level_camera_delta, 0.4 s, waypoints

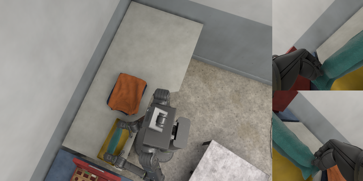R -188 1873 235, -21 98 5, -94 -21 25, 4, tips 15 28 104, 19 44 106, 4 44 106, -10 39 103, -24 40 91. L -281 1873 7, -21 98 5, 92 21 -33, 5, tips 12 -27 104, 19 -44 106, 3 -45 108, -12 -41 103, -23 -40 92. Base. Camera 2825, -3 96 28, 100 3 0

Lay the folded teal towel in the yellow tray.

R509536498497516489496t504539476i495472484m500486492r500499499l500501500 L494536505494505490495t506458475i495528484m502516491r501503499l500500500
